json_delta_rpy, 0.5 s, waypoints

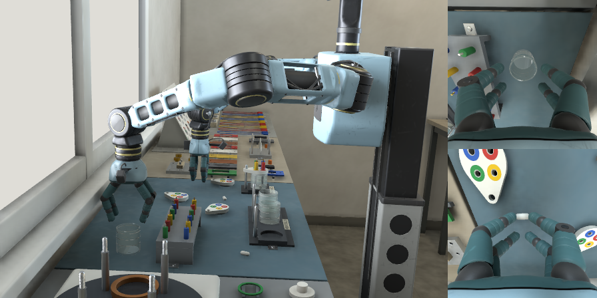R 484 -229 840, 0 0 -100, -3 100 0, 18, tips 18 -17 131, 19 17 131, -19 12 130, -19 -12 130. L 563 316 894, 0 0 -100, 100 8 0, 57, tips 19 37 131, 19 -36 131, -19 -36 131, -19 37 131. Base. Camera 228 1422 1313, 10 -97 -22, -99 -11 3

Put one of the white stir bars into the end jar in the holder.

{"right": {"position": {"x": -112.9, "y": 107.9, "z": 70.0}, "rotation": {"roll": 0.3, "pitch": 0.0, "yaw": 30.2}, "grip": 0.04, "thumb": {"thumb_x": 0.1, "thumb_y": 4.0, "thumb_z": -1.2}, "index": {"index_x": 0.0, "index_y": -5.9, "index_z": -1.7}, "middle": {"middle_x": 0.0, "middle_y": -0.3, "middle_z": 0.0}, "ring": {"ring_x": 0.0, "ring_y": 0.4, "ring_z": -0.1}}, "left": {"rotation": {"roll": 0.0, "pitch": -0.4, "yaw": -0.1}, "thumb": {"thumb_x": 0.0, "thumb_y": 0.6, "thumb_z": 0.2}, "index": {"index_x": 0.0, "index_y": -1.1, "index_z": 0.0}, "middle": {"middle_x": 0.0, "middle_y": -1.1, "middle_z": 0.0}, "ring": {"ring_x": 0.0, "ring_y": 0.6, "ring_z": 0.1}}, "base": {"forward": -0.7, "left": -0.1, "turn_left": 0.0}}
